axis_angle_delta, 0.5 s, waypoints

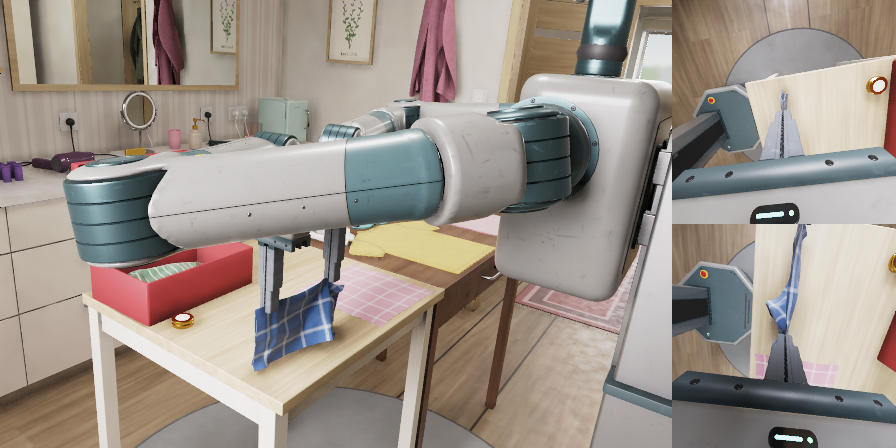R 443 70 129, 0 1 -100, 100 -2 0, 1. L 446 247 127, 1 -1 -100, 100 -2 1, 2. Base. Camera -111 859 534, 55 -78 -30, -80 -59 7

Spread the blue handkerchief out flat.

right position: -0.5 -0.3 1.2; rotation: -0.13 0.60 0.79 0.8; gripper: 0.0
left position: -0.7 -0.2 1.1; rotation: 0.09 0.50 0.86 0.7; gripper: 0.0
base: 0.0 0.0 0.0
